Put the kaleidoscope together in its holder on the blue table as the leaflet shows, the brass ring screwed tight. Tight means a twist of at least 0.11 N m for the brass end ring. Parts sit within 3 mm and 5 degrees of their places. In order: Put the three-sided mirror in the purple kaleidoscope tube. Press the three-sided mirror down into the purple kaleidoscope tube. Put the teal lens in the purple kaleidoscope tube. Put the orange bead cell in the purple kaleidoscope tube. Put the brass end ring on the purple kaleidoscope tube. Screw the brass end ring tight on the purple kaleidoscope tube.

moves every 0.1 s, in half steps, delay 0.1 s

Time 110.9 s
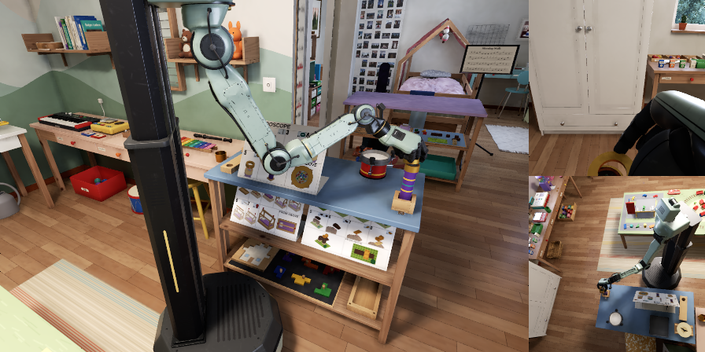C528 R639614493548582531567488426033t520520649i520591650m508554576r486551567e509605479

R497512505490500488500
R493512503492500490500
R496512501495500495500
R500508498
R501504494
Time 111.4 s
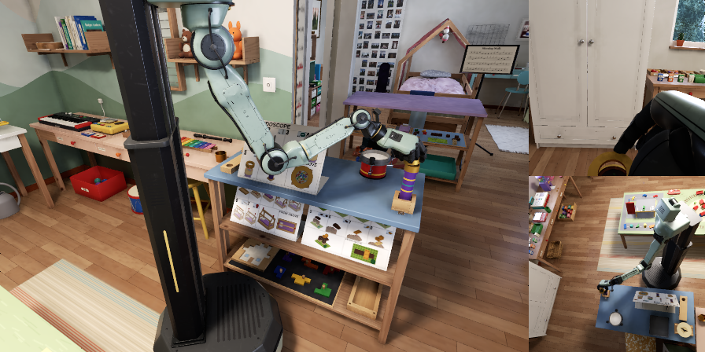C528 R640616494554580525566479428033t520520649i520590650m508554576r486551567e506606480

R504502493
R504502493
R504502493505500505500
R501500494510500508500
R501500494514502511500
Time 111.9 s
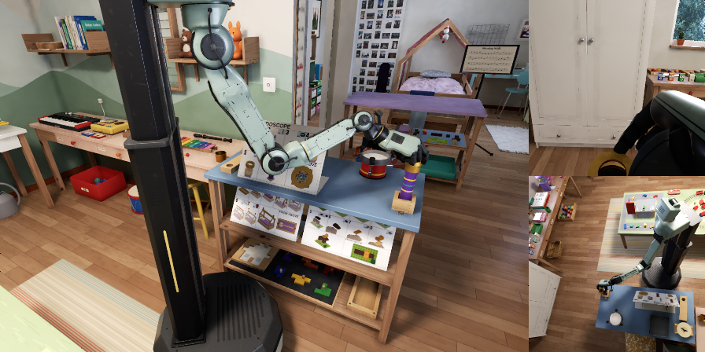C528 R642617493553581527566481427033t520520649i520590650m508554576r486551567e507606479

R501502494514500513500
R501502496514500513500
R501502496512500511500
R496504499507500506500
R493506503503500503500
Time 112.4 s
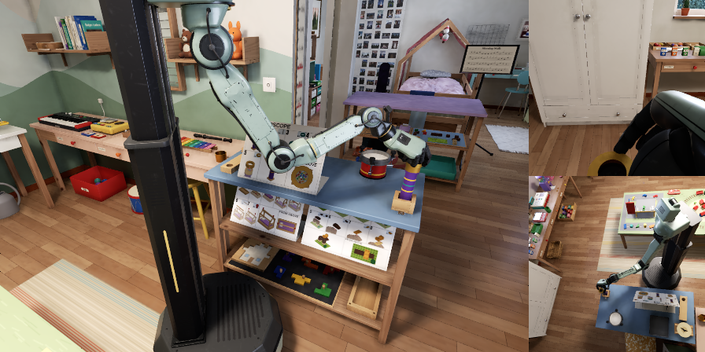C528 R642618492544582536567497426033t520520649i520590650m508554576r486551567e513603478

hold
hold
R498502502
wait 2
Rt501513498i501489498
Rt500504500i500496500
Rt500499500i500501500
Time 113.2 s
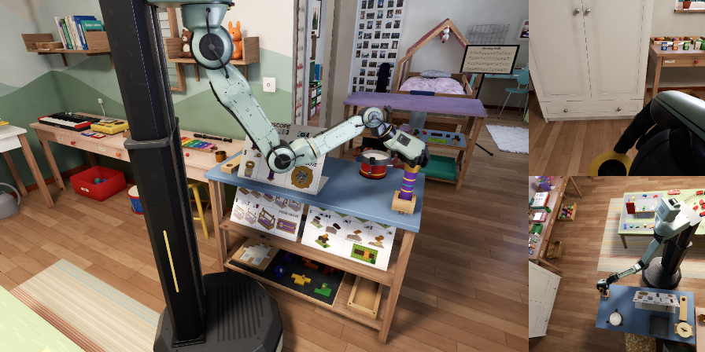C528 R641618493543582538567499426035t520519649i520592650m508554576r486551567e512603478

hold
Rt500499500
Rt500499500i500501500
R498500500t500497500i500503500
Rt500493500i500507500m500499504r500499504
Rt500491500i500509500m500500507r500499506
Ri500508500m500500507r500499506
Rm500500507r500499507
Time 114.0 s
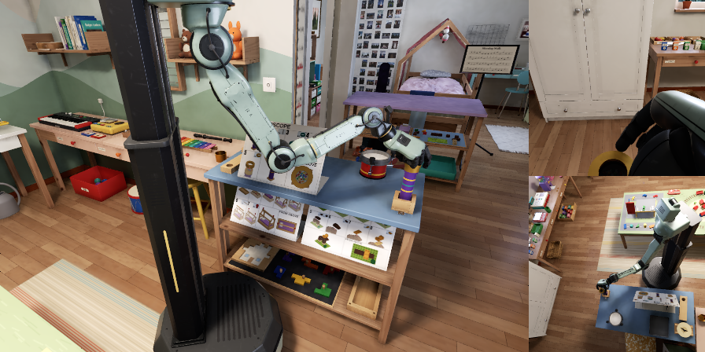C528 R641619493543582538567499426047t520511649i520601650m508553581r487550572e512603478

Rm500499506r500499506
Rt499500500m500499505r500499505
hold
R498498500
R498496500
R498492500498498502500
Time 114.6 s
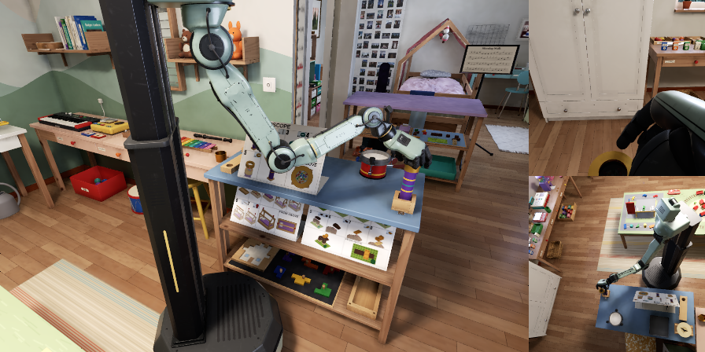C528 R642618493543582538567499426050t519509649i520604650m508552589r487549579e513603478

R500488502490494508500
R502484502480490516500
R503484503477488520500
R503484503477486522500
R501484504475486521500
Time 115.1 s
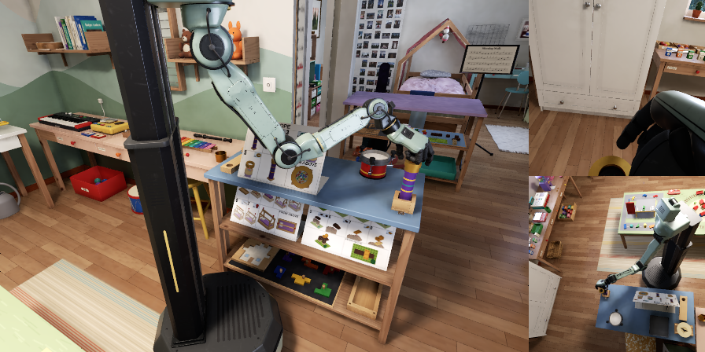C528 R642615493532590530572498430050t519509649i520604650m508552589r487549579e519599480

R501484504475486521500
R503486505477488522500
R503486505477488522500
R503486507475486521500
R501488504478488518500
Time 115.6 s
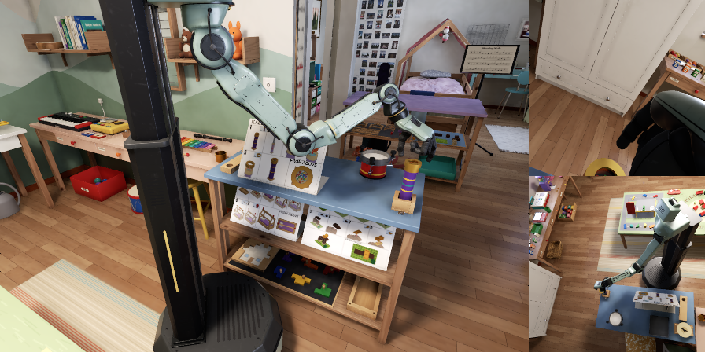C528 R642612494510599511580499441050t519509649i520604650m508552589r487549579e530590484

R500492502485492511500
hold
hold
hold
hold
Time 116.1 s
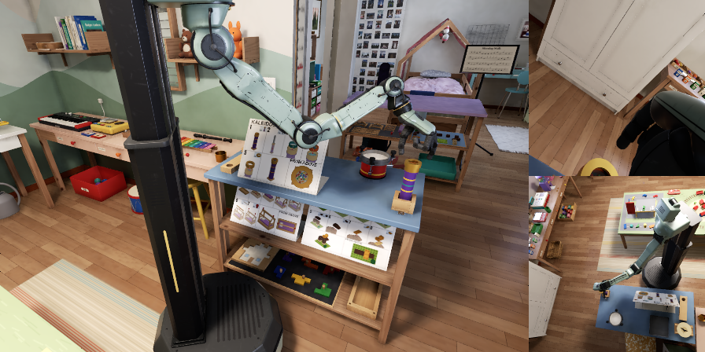C528 R642610494500600500584500446050t519509649i520604650m508552589r487549579e535585487

hold
Rt500497500i501503501m499500505
Rt500491500i504510501m498502524
Rt500484500i507516500m498527549
Rt500482498i508514499m500564552
Rt500487498i507509499m502562533
Ri504506499m502542511
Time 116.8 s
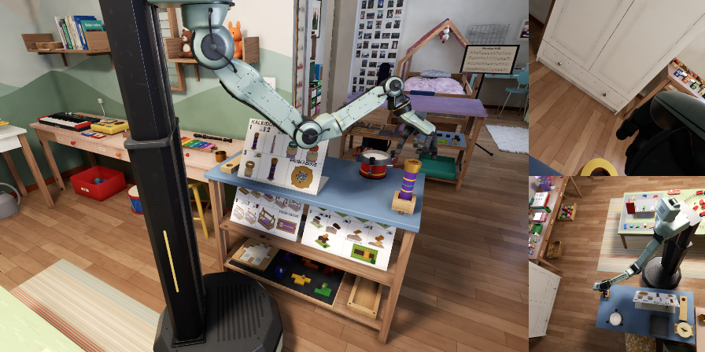C528 R642610494500600500584500446097t519491648i528621650m507594647r487549579e535585487

Rm501520500
hold
R498500502500498500500t500502501i500496501m500498500
R498500500500480500500t500505501i500493501m500491500
R498500500500460500500t500508501i500490500m500488500
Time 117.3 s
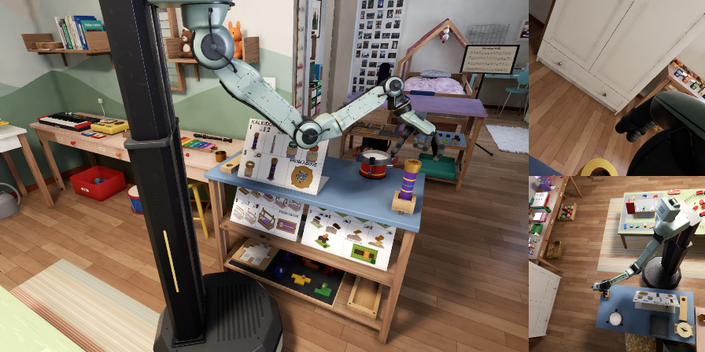C528 R642610494500600500584500446115t519487647i530624650m508624650r487549579e535585487

R496500499502444500500t500511501i500490500m500489500
R497500497502432500500t501510501i500490500m500489500
R497500497502426498500i500490500m500489500
R498500498502426498500t500504499i500490500m500489500
R498502500502426500500t500503498i500490500m500495500
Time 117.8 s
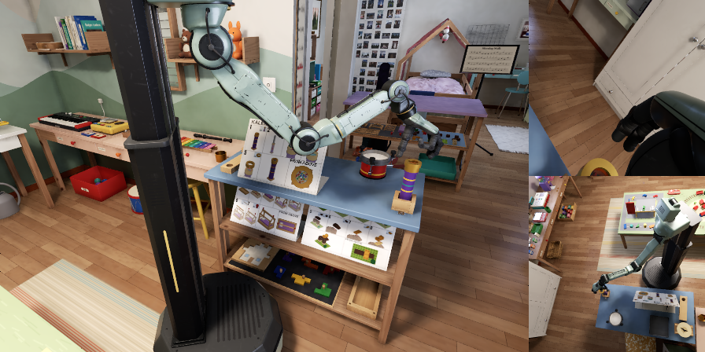C528 R642610494500600500600500498086t520502651i530607650m508605650r487549579e533588479

R498500500502426500500t500506499i500496500m500495500
R498498498502426498500t500509500i500496500
R497500497502426498500t500510500
R496500499502432500500t500502500
R498498500502440500500t500505500i500495500m500496500r500500498
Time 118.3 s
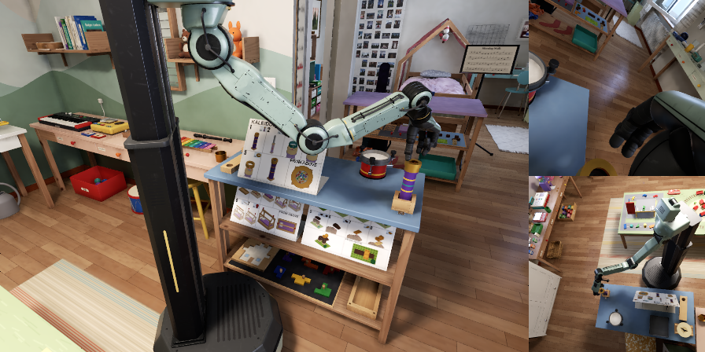C528 R642610494501600499573500568066t520512649i530597650m508597650r487549579e541580469

R498504500502460500500t500501500i500499500m500499500r500500501
R496514499502484502500t500501500
R494526501t500502500m500502500
R496530501
R496530499
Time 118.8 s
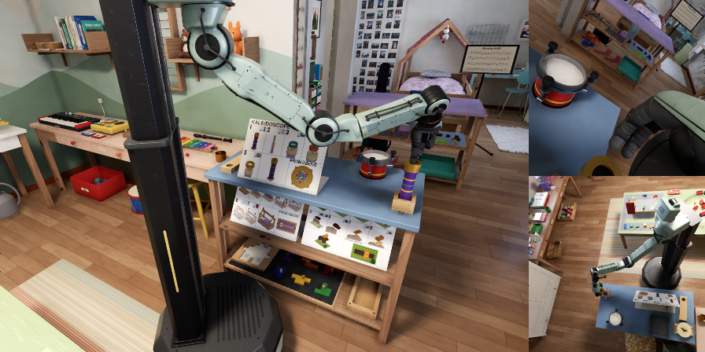C528 R642613494499600500555500584063t520514649i530596650m508596650r487549580e545576467

R498524500
R496516499
hold
hold
hold
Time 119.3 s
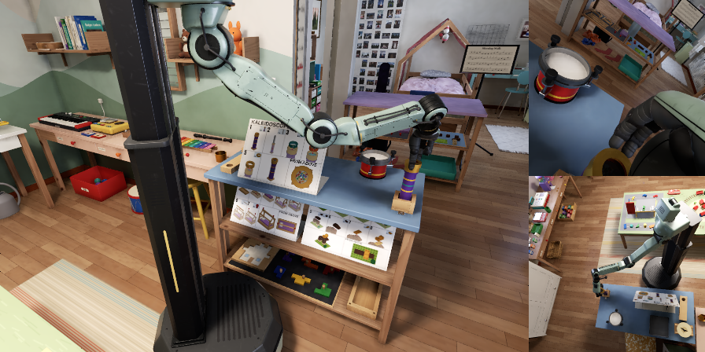C528 R642619494499600500555500584062t520515649i530596650m508597650r487549580e544577467

R498500500500502500500t500504500i500496500m500496500
R498500500500504500500t500505500i500495500m500495500
R496500501500506498500i500495500m500495500
R496500501500510498500t500504500i500495500m500495500
R496500501500524500500t500499500i500499500m500495500
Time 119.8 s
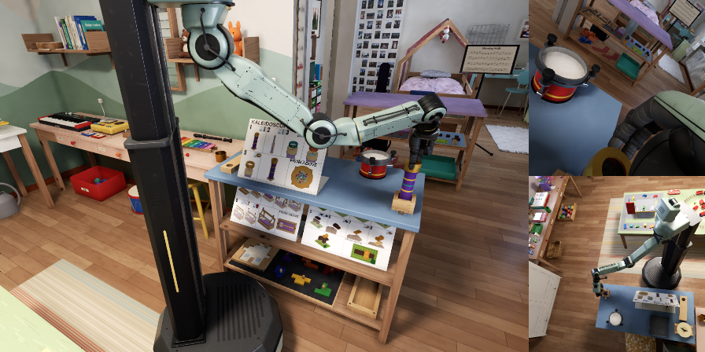C528 R642619494500600500557500582055t520519649i530592650m508592650r487549580e543578467

R498500500500540500500t500501500i500499500m500499500
R498500500500556500500t501507499i500497499m500499499r500500498
R496500501500568500500t501514498i500494499m500496499r500500496
R496500501498572500500t501517497i500492498m500494498
R498500502498570500500i499492499r500500496
